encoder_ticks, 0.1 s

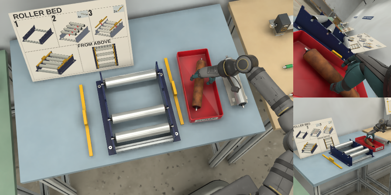R joints 70 78 85 74 -37 60 -61, 566 -124 51, 12 15 -98, 60 78 19, 37, tips 12 5 104, 12 73 105, 5 36 61. Torso joints 500. Camera 167 343 1284, 33 -19 -93, -48 -88 1
2846,2931,3017,2895,1630,2728,1358,37,12,5,104,12,73,105,5,36,61,500

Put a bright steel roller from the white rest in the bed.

2892,2876,3023,2961,1633,2665,1441,37,12,5,105,12,73,105,5,36,62,500
